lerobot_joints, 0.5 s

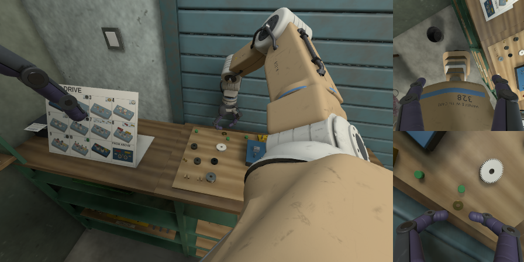R joints -44 123 -9 78 -35 33 48, 306 -643 48, 0 0 -100, 52 86 0, 35, tips 0 -26 130, 0 26 130. L joints 166 -18 -130 64 -2 93 -40, 280 -46 437, 0 0 -100, 0 -100 0, 126, tips 0 75 146, 0 -74 147. Torso joints 514. Base. Head -54 40. Camera 69 -73 543, 44 -62 -65, -81 -58 0
{"right_j1.pos": -43.6, "right_j2.pos": 122.8, "right_j3.pos": -9.2, "right_j4.pos": 77.7, "right_j5.pos": -34.7, "right_j6.pos": 32.7, "right_j7.pos": 48.0, "right_grip.pos": 28, "right_thumb_x.pos": 0.0, "right_thumb_y.pos": -26.0, "right_thumb_z.pos": 130.0, "right_index_x.pos": 0.0, "right_index_y.pos": 25.7, "right_index_z.pos": 130.4, "left_j1.pos": 166.1, "left_j2.pos": -18.4, "left_j3.pos": -130.4, "left_j4.pos": 63.7, "left_j5.pos": -1.6, "left_j6.pos": 92.7, "left_j7.pos": -39.6, "left_grip.pos": 100, "left_thumb_x.pos": 0.0, "left_thumb_y.pos": 74.6, "left_thumb_z.pos": 146.0, "left_index_x.pos": 0.0, "left_index_y.pos": -74.0, "left_index_z.pos": 146.6, "t1.pos": 513.8, "forward.pos": 0.0, "left.pos": 0.0, "turn_left.pos": 0.0, "pan.pos": -54.3, "tilt.pos": 40.1}

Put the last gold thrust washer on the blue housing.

{"right_j1.pos": -52.5, "right_j2.pos": 121.4, "right_j3.pos": -4.7, "right_j4.pos": 74.9, "right_j5.pos": -30.9, "right_j6.pos": 31.0, "right_j7.pos": 49.2, "right_grip.pos": 28, "right_thumb_x.pos": 0.0, "right_thumb_y.pos": -26.5, "right_thumb_z.pos": 130.0, "right_index_x.pos": 0.0, "right_index_y.pos": 25.8, "right_index_z.pos": 130.3, "left_j1.pos": 166.1, "left_j2.pos": -18.4, "left_j3.pos": -130.4, "left_j4.pos": 63.8, "left_j5.pos": -1.6, "left_j6.pos": 92.6, "left_j7.pos": -39.6, "left_grip.pos": 100, "left_thumb_x.pos": 0.0, "left_thumb_y.pos": 74.6, "left_thumb_z.pos": 146.0, "left_index_x.pos": 0.0, "left_index_y.pos": -74.0, "left_index_z.pos": 146.6, "t1.pos": 513.8, "forward.pos": 0.0, "left.pos": -0.1, "turn_left.pos": 0.0, "pan.pos": -54.3, "tilt.pos": 40.1}
